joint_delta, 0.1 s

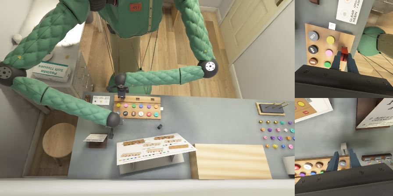R joints 63 64 -92 112 77 -74 65, 600 -363 69, -17 5 -98, -27 -96 0, 32. L joints 71 2 -109 109 64 -78 -1, 428 -243 72, 0 0 -100, -91 41 0, 19. Torso joints 837. Base. Camera 918 -396 1143, -34 26 -90, 41 91 10

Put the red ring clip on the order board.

R497499500498499504506500 L500500500500500500500492 B500500500
